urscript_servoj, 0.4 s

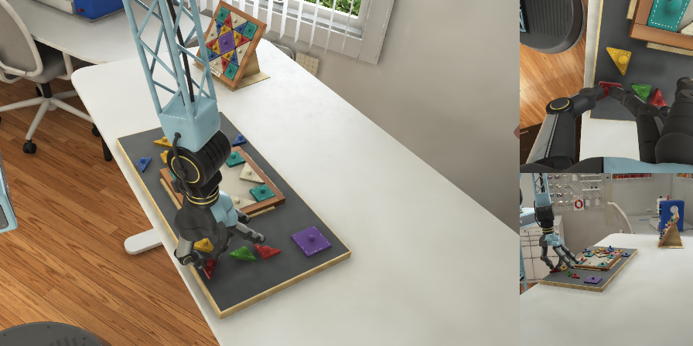R joints 22 35 -5 134 32 10 -65, 487 -200 66, 7 1 -100, 99 15 7, 8, tips 0 -17 176, 30 119 162, 0 15 178, -30 114 166. Torso joints 621. Base. Camera 229 -751 822, 42 63 -65, 87 -49 8
servoj([0.3854, 0.6125, -0.0845, 2.3313, 0.5510, 0.1664, -1.1417])
rq_move(241)
set_thumb([0.000, -0.017, 0.176])
set_index([0.030, 0.119, 0.162])
set_middle([0.000, 0.015, 0.178])
set_ring([-0.030, 0.114, 0.166])
set_torso([0.621])
set_base([0.000, 0.000, 0.0000])

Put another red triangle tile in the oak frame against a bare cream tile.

servoj([0.1993, 0.5679, -0.2264, 2.3180, 0.6262, 0.2448, -0.8992])
rq_move(255)
set_thumb([0.000, -0.013, 0.174])
set_index([0.030, 0.115, 0.164])
set_middle([0.000, 0.009, 0.176])
set_ring([-0.030, 0.117, 0.162])
set_base([0.000, 0.000, 0.0001])
